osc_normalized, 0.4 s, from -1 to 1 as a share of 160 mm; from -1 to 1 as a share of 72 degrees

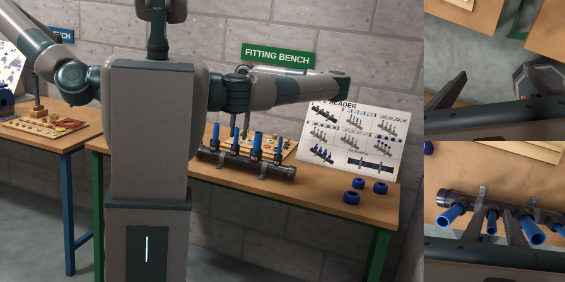R 412 -319 136, 0 0 -100, -41 -91 0, 41. L 569 448 179, 0 0 -100, 0 -100 0, 128. Base. Camera -1213 -61 717, 93 -9 -35, -6 -99 8

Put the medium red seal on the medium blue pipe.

[0.442, -0.306, -0.050, 0.003, -0.002, 0.032, 0.27, 0.000, 0.000, 0.000, 0.000, 0.000, 0.000, -1.00, 0.000, 0.000, 0.000]
